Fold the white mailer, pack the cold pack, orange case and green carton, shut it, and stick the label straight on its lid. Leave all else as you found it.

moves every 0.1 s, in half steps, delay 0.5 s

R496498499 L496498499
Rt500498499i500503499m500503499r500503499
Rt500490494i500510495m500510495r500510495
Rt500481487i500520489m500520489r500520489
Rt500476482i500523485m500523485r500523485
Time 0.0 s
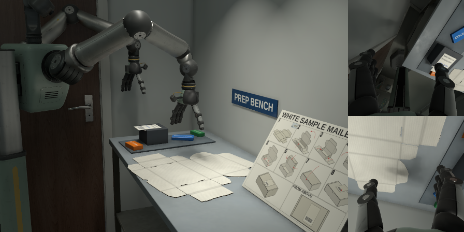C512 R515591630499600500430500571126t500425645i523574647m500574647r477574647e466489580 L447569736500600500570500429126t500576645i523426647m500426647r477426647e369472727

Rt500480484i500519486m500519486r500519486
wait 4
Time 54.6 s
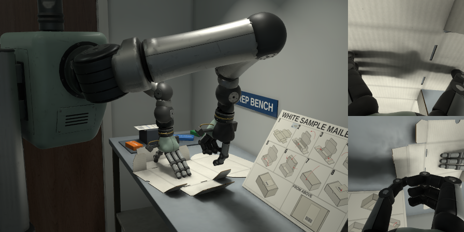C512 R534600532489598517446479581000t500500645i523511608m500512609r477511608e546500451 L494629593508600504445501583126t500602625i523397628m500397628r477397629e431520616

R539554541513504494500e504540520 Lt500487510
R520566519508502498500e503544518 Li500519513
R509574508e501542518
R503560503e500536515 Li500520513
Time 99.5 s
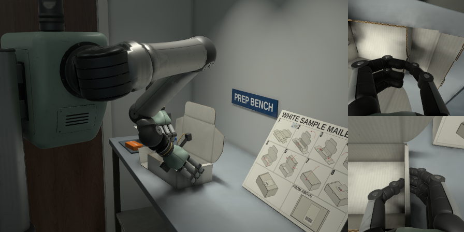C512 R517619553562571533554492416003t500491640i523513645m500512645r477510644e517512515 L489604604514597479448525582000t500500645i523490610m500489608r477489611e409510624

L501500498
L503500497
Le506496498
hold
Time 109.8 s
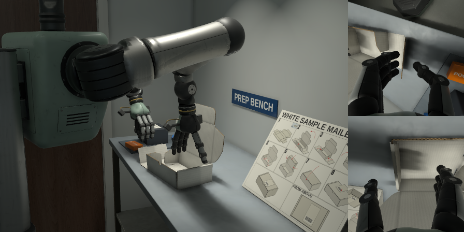C512 R514602560508600502446503584126t500424645i523574647m500574647r477574647e532500495 L468604626523590464451543576030t500525645i523477647m500477647r477477647e384513627

R497498497 L498498499
hold
hold
R501498496
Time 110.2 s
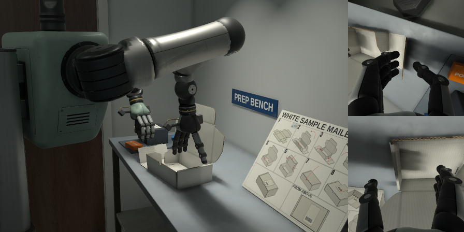C512 R515602559508600502446503584126t500424645i523574647m500574647r477574647e532500495 L468604626523590463451543576030t500525645i523477647m500477647r477477647e384513627

R501500496 Li500501500m500501500r500501500
R495528497502502499500 L505508490t500499500
R489568499502504499500 L513524480502504501500t500501500
R487590498500506500500 L517534474504506501500t500500501r500499500
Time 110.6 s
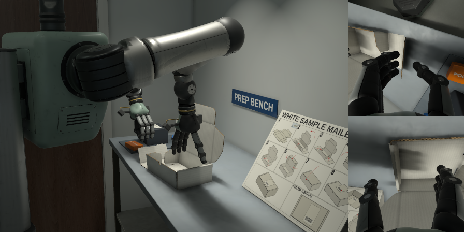C512 R514602559508600502446503584126t500424645i523574647m500574647r477574647e532500495 L467604626523590463451543576030t500525645i523477647m500477647r477477647e384513627

R489590499500506500500e491558526 L518534476502504501500t500499500r500499500e532506501
R491572498e491542519 L513526482502502501500r500499500
R495546497e493530512 L506516486t500499500r500501500
R496528495 L501510489r500501500
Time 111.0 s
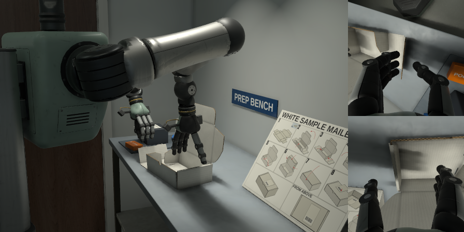C512 R513606559509600503447502585126t500424645i523574647m500574647r477574647e532505496 L468606625523590464452543576029t500524645i523478647m500478647r477478647e386514627

R498528494i500499500 L502508491i500501500
R499528496 L503508495t500496500i500505500m500504500r500504500
R498526499494500495500i500497501 Lt500495500i500505500m500505500r500505500
Rt500501500i500496502 Lt500495500i500505500m500505500r500505500
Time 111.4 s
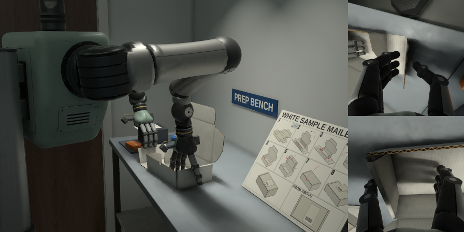C512 R511624560509600502449503586126t500424645i523574647m500574647r477574647e531514500 L472613621521591465453541578029t500524645i523478647m500478647r477477647e390516627

R497522497i500495503m500498501 Lt500495500i500506500m500505500r500505500
Ri500494503 Lt500495500i500505500m500505500r500505500
Rt500503501i500493504m500497501 L500498500t500495500i500506500m500505500r500505500
Rt500504501 Lt500495500i500506500m500505500r500505500
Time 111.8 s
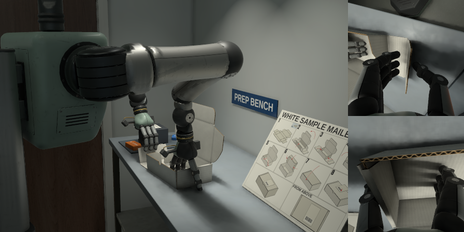C512 R512626559506600506450498586126t500423645i523577645m500575646r477574647e533515498 L472614619521591465454541579023t500521645i523481647m500480647r477481647e391517627

Ri500492504m500497501 Lt500495500i500506500m500505500r500505500
Rm500497501 Lt500495500i500506500m500505500r500505500
Rt500505502i500491504 Lt500499500i500505500m500505500r500505500
Ri500490503m500496501 Lt500501500m500505500r500505500
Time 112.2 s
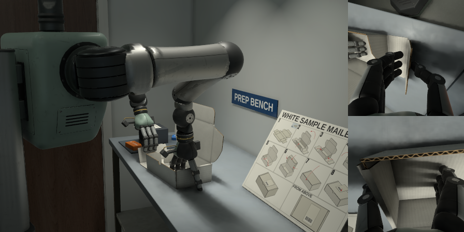C512 R512626559506600506449498586126t500422644i523577645m500575646r477574647e533516497 L472615620521591465453541579013t500516645i523487647m500486647r477486647e390517627

Rt500506503i500489504 Lt500497498i500502498m500501499r500501499
Lt500491496i500504498m500502498r500503498
Rt500507503i500489504 Lt500486494i500505497m500504497r500504497
Ri500488504 L507490488518500511500i500506498r500505498
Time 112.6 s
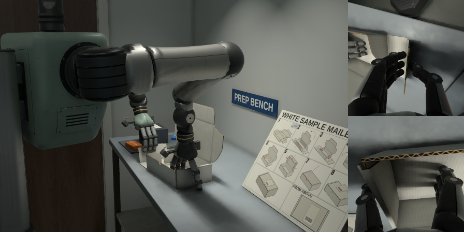C512 R512626559506600506449497586126t500422643i523577646m500575646r477574647e533516497 L472614620521591465453541579003t500512645i523493647m500492647r477492647e390517627

Rt500508503 L515478473541500526500i500506497r500505498
Ri500488505m500498502 L520468463553502532500
Ri500488505 L522468460558502535500i500507497m500505498e627446471
Rt500507503i500487505 L524466460550500529500e635440456
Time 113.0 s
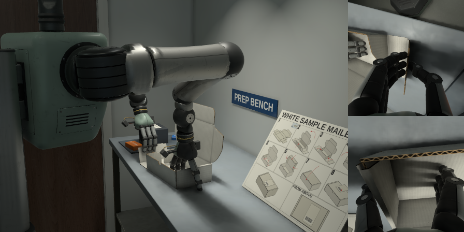C512 R511626560506600506449498586126t500422644i523577645m500574646r477574647e533516497 L472614620521591465453541579000t500511644i523494647m500494646r477494646e390517627

Ri500486505 L525464457538500522500e622434446
L520464463523500514500e589440449
Ri500485505 L518464468e550456465
Rt500507503m500498500 L519470465e529476477
